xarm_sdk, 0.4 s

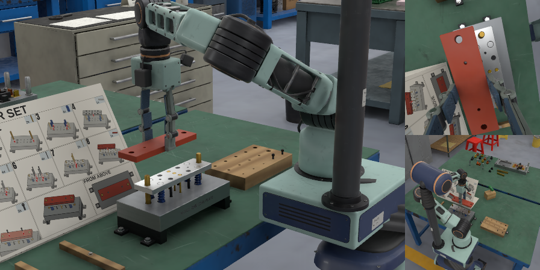R 361 180 1002, 0 0 -100, -100 0 0, 55. Base. Camera -624 1220 1484, 60 -73 -32, -77 -63 -1
arm.set_servo_cartesian([361.3, 180.5, 1002.0, 179.9, -0.3, -90.1])
arm.set_gripper_position(341)
base.move(0.0, 0.0, 0.0)

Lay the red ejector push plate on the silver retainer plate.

arm.set_servo_cartesian([361.8, 179.8, 989.3, 180.1, -0.5, -90.1])
arm.set_gripper_position(282)
base.move(0.1, 0.1, 0.0)
